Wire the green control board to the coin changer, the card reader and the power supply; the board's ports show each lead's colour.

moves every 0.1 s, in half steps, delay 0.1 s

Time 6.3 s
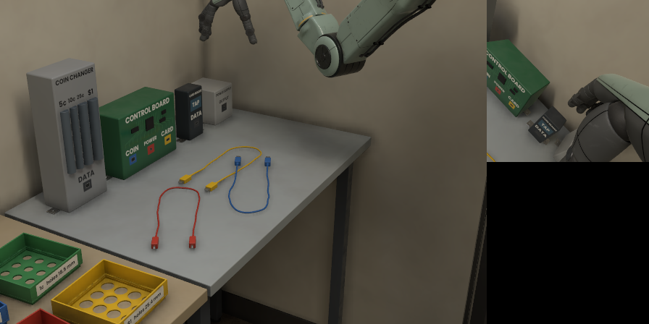C526 R488619699500600500405500531115t519487648i527625649m505626650r484626645e553613635

hold
Rm500498500
Ri497500500m500477498r500488501
Ri495500500m501448482r500451492
Ri493500499m502435455r502429465
Rm502451449r503438437
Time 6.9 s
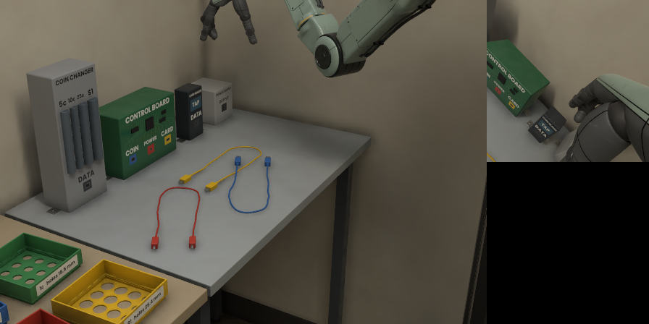C526 R488619699500600500405500531093t519487648i523624649m506575632r483578637e553613635

Rm502478462r503470443
Rm501495484
Rm501498492r500500491
Ri499500500m500500495r500500498
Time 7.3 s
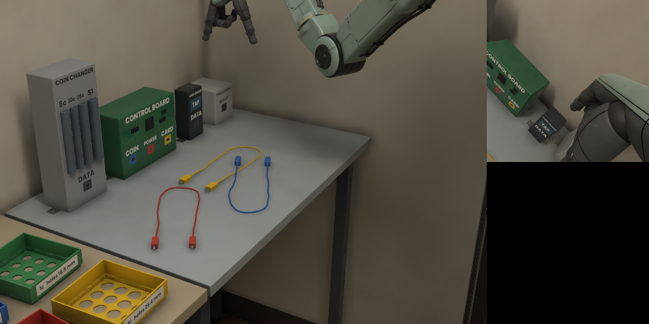C526 R488619699500600500405500531081t520487647i520621650m508553595r486549581e553613635

R502504496500506500500t500503501i500497500
R503512488498516500500t500507501i500494500m500500498
R503522480496528502500t500510501i500491500
R505532476494536502500t500511501i500490500
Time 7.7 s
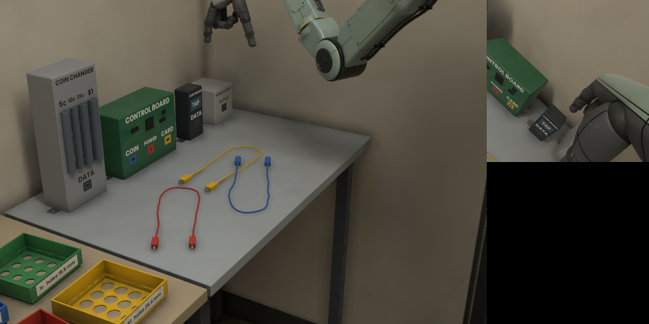C526 R488621697500600499408500539073t520492649i520615650m508553590r486548580e554615633

R506540472492542504500t500511500i500490500
R506548470492548506500t500511500i500489498
R508554467492552508500t500510500i500489492
R508554465490552509500t500508497i501490486
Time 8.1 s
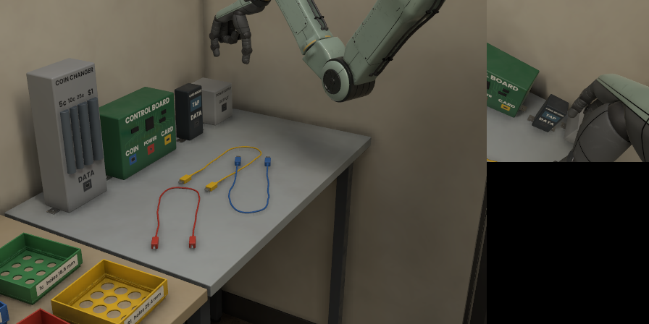C526 R490632690493600494430499572050t520507649i520599648m508552590r486548580e558626618

R508552465492552508500t500509491i502491483
R508550465494552508500t501510485i501497492
R508550465495552510500t502510483i501497494
R508548465497552510500t501505490
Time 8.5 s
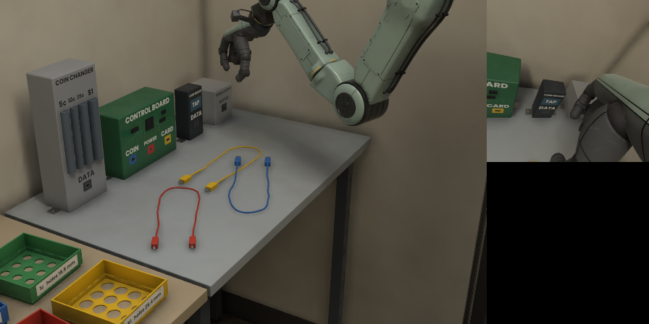C526 R491643682482598493464500593033t521520635i521591633m508552590r486548580e563633604

R508548463498552508500t500502497i500499500
R506546464498552508500t500504500i501496499m500500498r500500498
R506548464499552510500t500501498i500499499m499500500r500500499
R506548464501550510500t500502500i500498499m500500499
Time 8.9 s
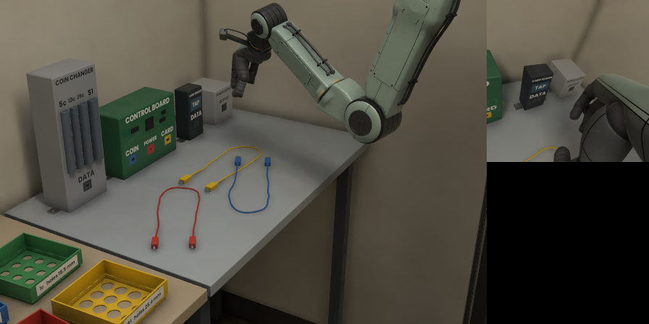C526 R492652676475597500498500600028t521523632i522588631m508552589r486549579e567637595

R508548465501548510500t500500498i499502500m500500501r500500501
R508548467503548512500i500501500
R506550468505546512500
R504548468505546512500
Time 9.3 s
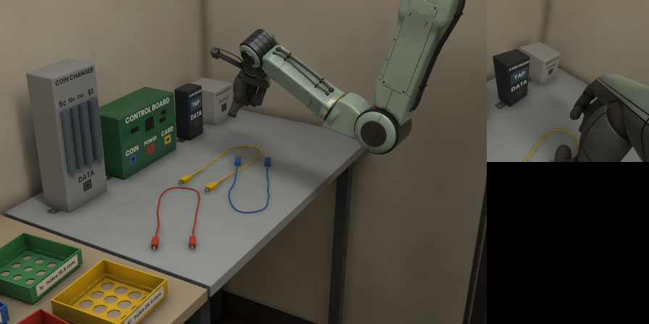C526 R493663669468594512535500594028t521524629i522589631m508552589r486548580e571639587

R504550468505546512500
R504550470507546510500
R506548468507546510500
R506544466506548508500
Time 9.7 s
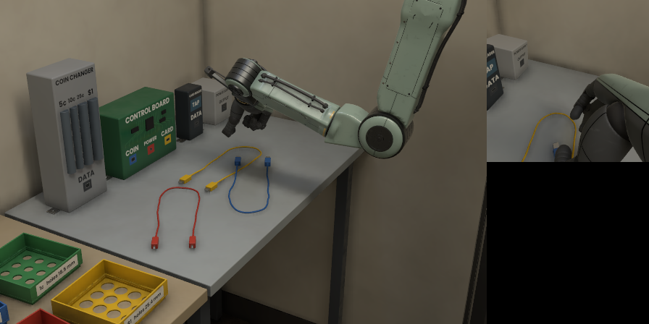C526 R495673662468590528565499576028t521524629i522589631m508552589r486549580e572640583

R504540464504552506500
R504536462502554504500
R504528466500550500500
R502522470498542498500
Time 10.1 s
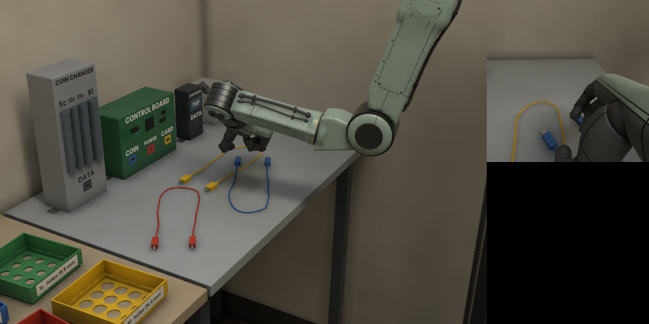C526 R496682655478588543589500545028t521524629i522589631m508552589r486549580e565638583

R501518482496530500500
R500518498496518500500
R498514504498510500500
hold
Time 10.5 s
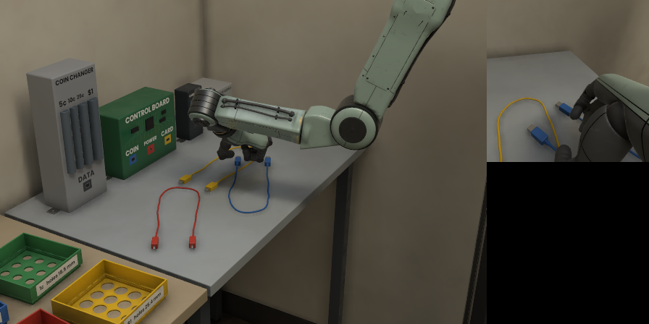C526 R497686652487588546596500526028t521524629i522589631m508552589r486549580e556636585

hold
hold
R495510516t501503500i500498500
R490522535t501506500i501495500
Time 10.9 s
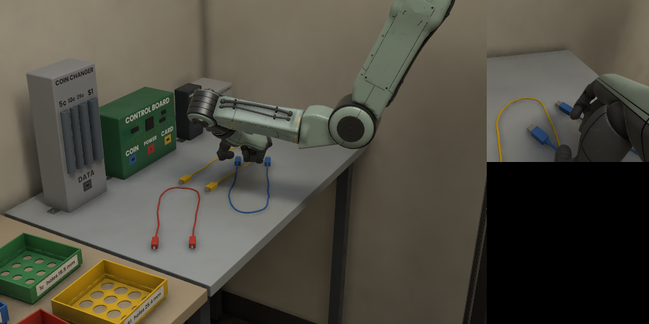C526 R496687654488588546597500526027t522524629i522589631m508552589r486549580e555635586

R488532541498500498500
R488536537i500495500
R492532527i500495500
R495526514t500501499i501495500
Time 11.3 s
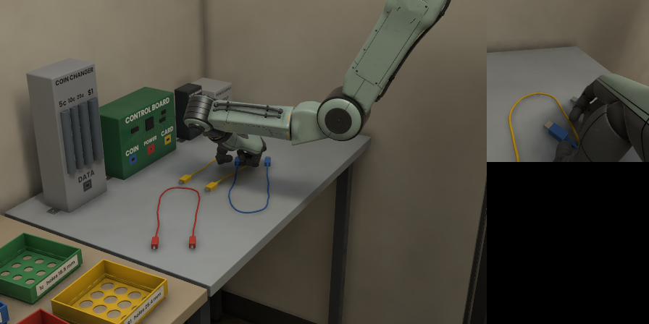C526 R494695661489589545597499525019t522530629i523582631m508552589r486549580e549632591

R498518506t500502499i501495500
R500512502t500503500i501495500
Rt500503500i500495500
R500502500t500503500i500495500
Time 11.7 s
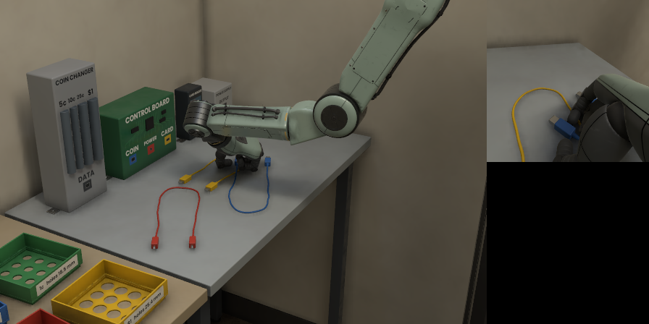C526 R493697662488588545597500525013t523532629i524576631m508552589r486549580e548631591

Rt499504500i500495500
Ri501495500
Rt500504500i501495500
Rt500504500i501495500
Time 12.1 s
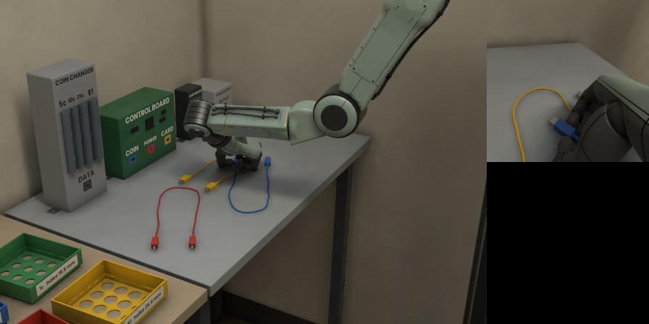C526 R493697662488588545597500525008t523535628i524572631m508552589r486549580e548631591

Rt500499500i500499499
Rt500504498i501495497m500500498r500500498
Rt500509497i501490495m500500496r500500496
Rt501512495i502488494
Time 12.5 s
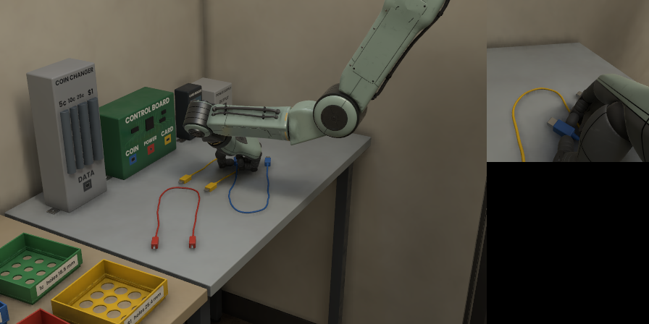C526 R494697662488589545597500525005t523537628i525570630m508552589r486549579e548631591

R500502500t501510497i502490496m500500496r500500496
Rt501511496i502489494m500500496r500500497
R500498500t501514495i502486493m500500496r500500497
R498484498500498500500t502520490i503480488m500500496r500501497
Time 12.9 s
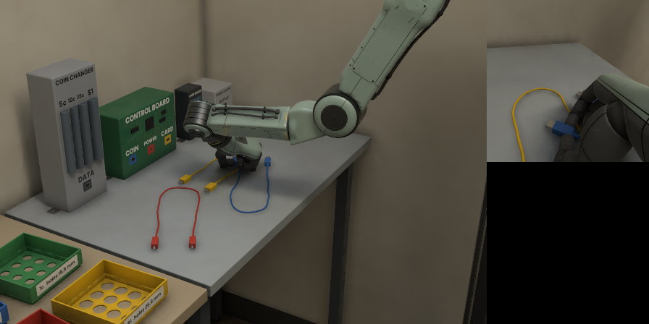C526 R493697662488589545597500525003t522538628i525569631m508553583r486549574e548631591

R492466492500496500500t503519491i504481489m500500496r500501497
R473452482500492500500t503515493i503484491r500501497
R456448469500486500500t503511496i502488494m500500497r500501497
R439446458500480500500t503510497i501490494m500500497r500501497
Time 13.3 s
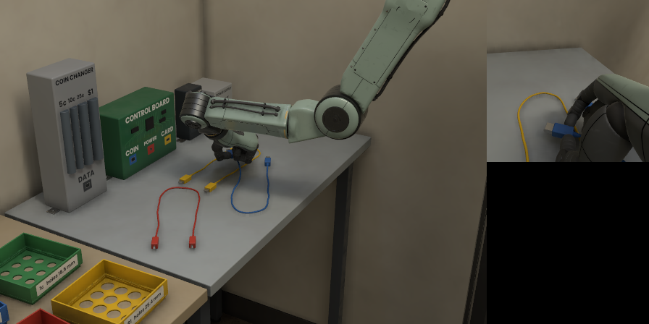C526 R488688658485589544595500532002t521539628i528568632m508553578r486550570e548632589

R431446452500478500500t503511496i499489493m500501497
R429446450500478500500t503510496r500501498
R431446450500478498500i500489494m500501499r500501499
R431446452500478500500
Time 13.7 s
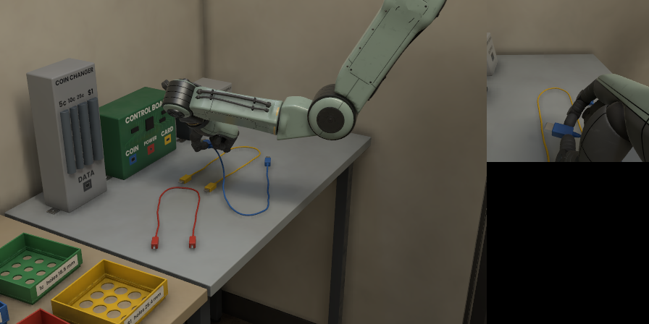C526 R474678649479589541589499545003t521539628i526568632m508553576r486551567e544630586

R429446450500476500500t502510496
R429448450500476500500
R429446450500476500500
R429448448500476500500
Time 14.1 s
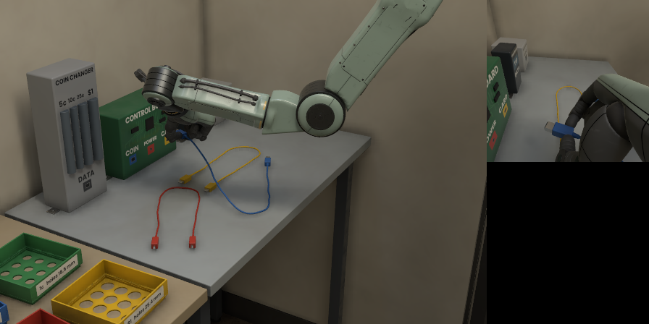C526 R458666638473589537580499561004t521538628i524568632m508554575r486551567e537627582

R429448448500476500500
R429448450500476500500
R429448450500478500500
R431448448500478500500
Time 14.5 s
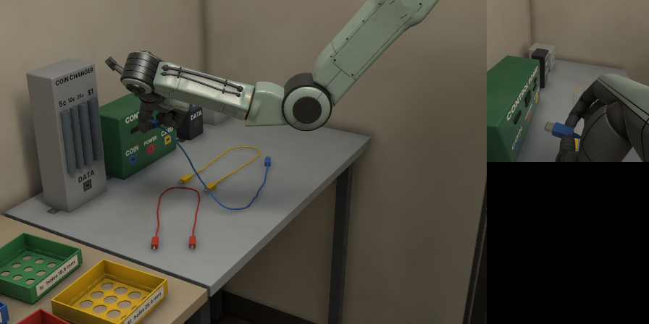C526 R442654626467589532567498574004t521538628i524568632m508554575r486551567e529621578

R431446448500476500500
R431448450498476500500
R431446450498476500500
R439454456500480500500
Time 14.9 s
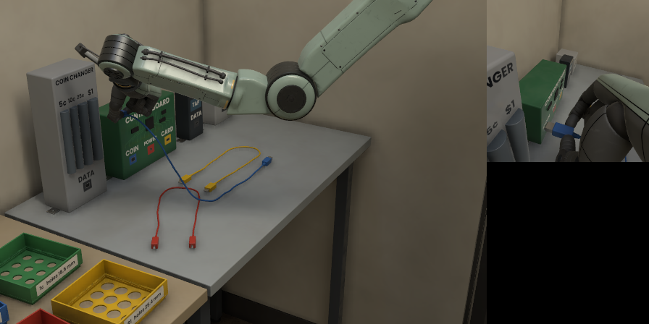C526 R426642615463589526554498584004t521538628i524568632m508554575r486551567e519614573

R448462463500484502500t501510496i502489493
R462470472500486502500
R473478482500490500500
R487490489
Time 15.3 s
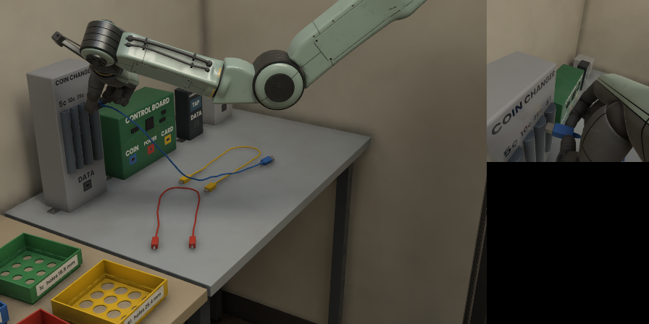C526 R416635607460589521543498590003t520539628i524568632m508554575r486551567e513607570

R496496496
hold
hold
hold
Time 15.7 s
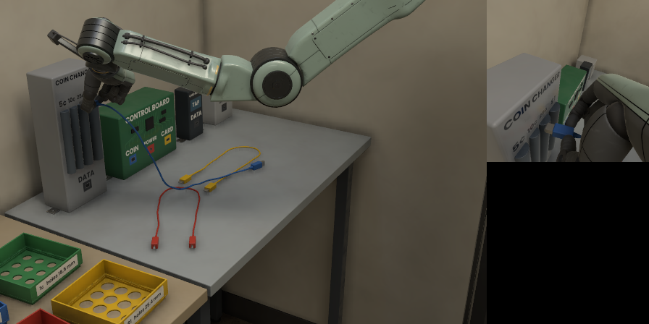C526 R415634606460589521542498591003t520539628i524568632m508554575r486551567e512605569

hold
hold
R500506500e502508500
R500516500e502518500
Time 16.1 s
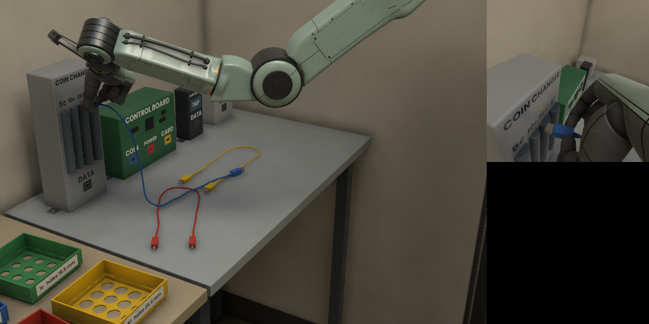C526 R415634606460589521542498591003t520539628i524568632m508554575r486551567e512605569

R500526500e502528500
R500534500e502536500
R500544500e502542500
R500552500e502546500
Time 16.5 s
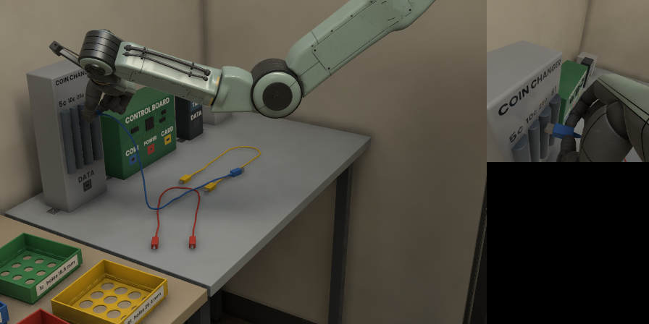C526 R415642606460589521542498591003t520539628i524568632m508554575r486551567e512613569

R500552500e502546500
R500548500e502546500
R500542500e502544500
R500540500e502544500
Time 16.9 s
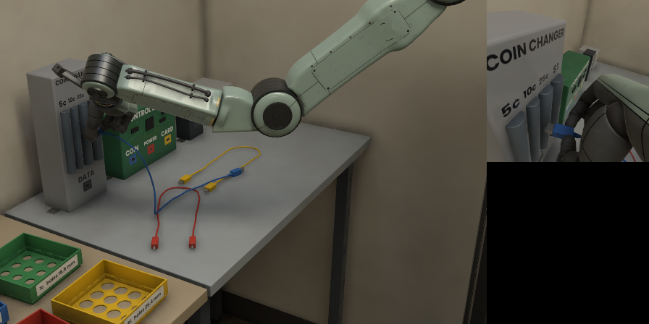C526 R415652606460589521542498591003t520539628i524568632m508554575r486551567e512621569

R500544500e502544500
R500542500e502544500
R500544500e502544500
R500540500e502544500
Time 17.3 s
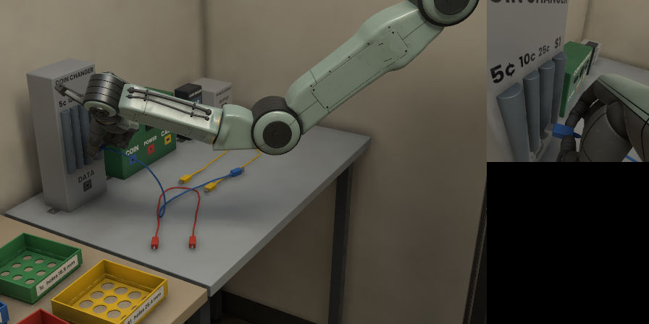C526 R415663606460589521542498591003t520539628i524568632m508554575r486551567e512633569

R500542500e502544500
R500542500e502544500
R500544500t501510496e502544500
R500542500e502544500
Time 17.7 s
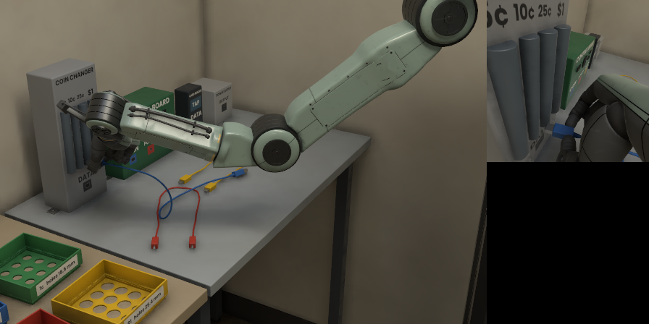C526 R415672606460589521542498591003t520539628i524568632m508554575r486551567e512643569

R500544500e502544500
R500544500e502544500
R500542500e502544500
R500540500e502544500
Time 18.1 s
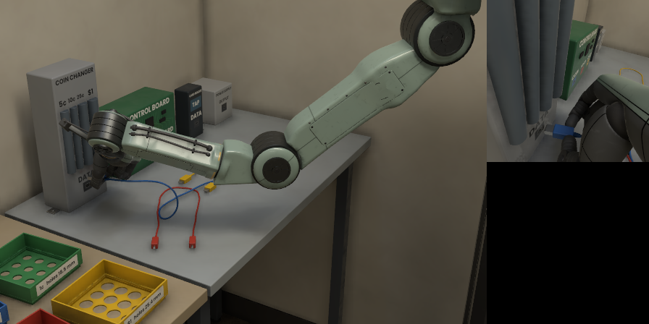C526 R415681606460589521542498591003t519539628i524568632m508554575r486551567e512650569

R500534500e500542500
R500524500e500536500
R500514500e500520500
hold
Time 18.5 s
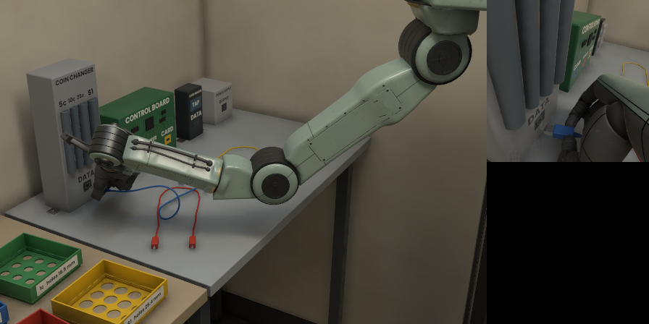C526 R415688606460589521542498591003t519539628i524568632m508554575r486551567e512659569

hold
hold
hold
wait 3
R498498500500516502500
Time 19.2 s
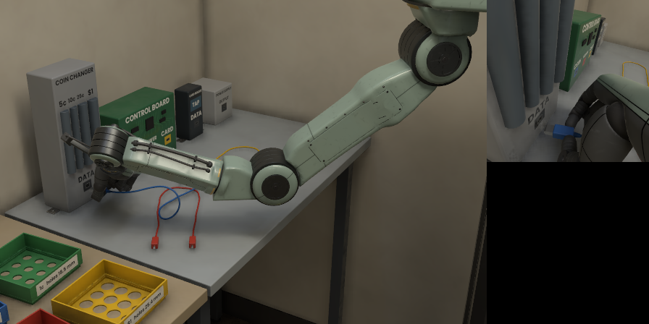C526 R415688606460589521542498591003t519539628i524568632m508554575r486551567e512660569

R496498502500532502500
R494498502502534502500t502510496i503487492
R494498502502528500500t502513495i503486491
R498498500500516500500t502515493i503484489
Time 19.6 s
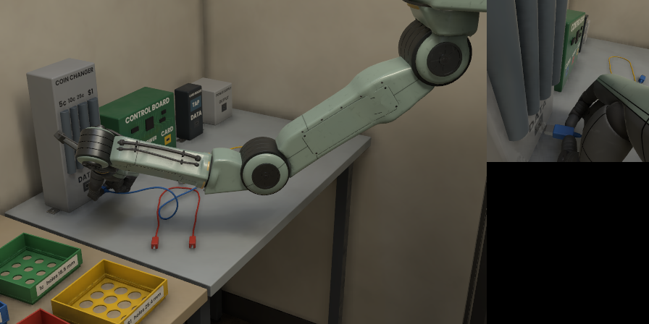C526 R414688607463588529558498581003t519539628i524568632m508554575r486551567e505652568

Rt503517492i503482488
Rt502513495i502486491
Rt505510497i499489494m500501499r500501499
hold
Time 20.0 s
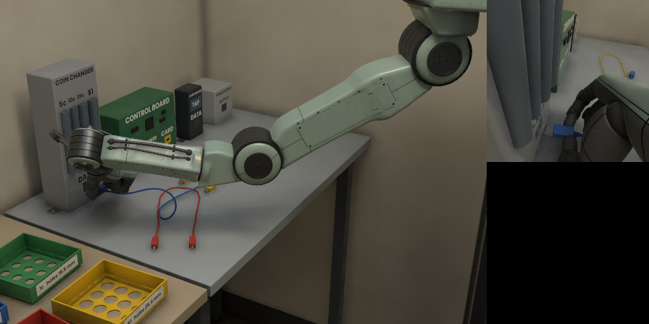C526 R414687607465588531564498577003t518539628i525568632m508554575r486551567e503647568

Rt506511496
Rm500500501r500500501
hold
hold
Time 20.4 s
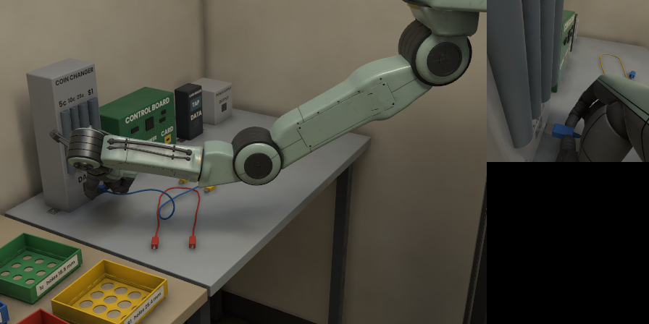C526 R414688607465588531564498577004t520539628i524568632m508555575r486552566e503647568

hold
hold
R500498502500494500500
R498498502502490500500
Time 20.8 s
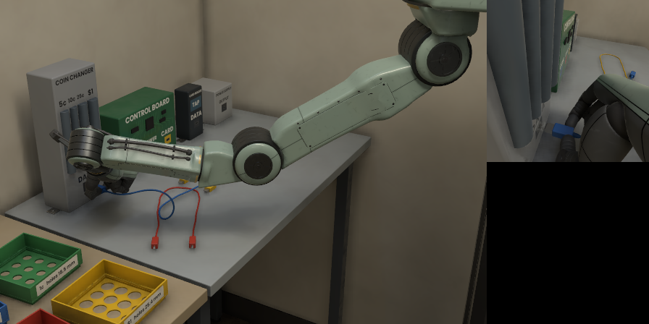C526 R414687607465588530562498578004t521539628i524568632m508555576r486552567e503648568

R494500504502492502500
R490502505500494502500
R490500507
R490500507
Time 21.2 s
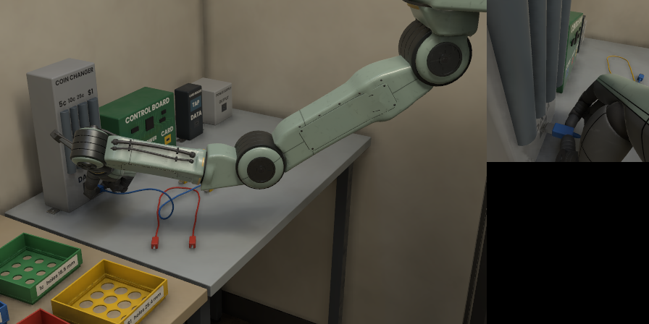C526 R412688608463588529558498581004t521539628i524568632m508555576r486552567e504649568

R492500504
R494500504
hold
Rt503514495i503486492
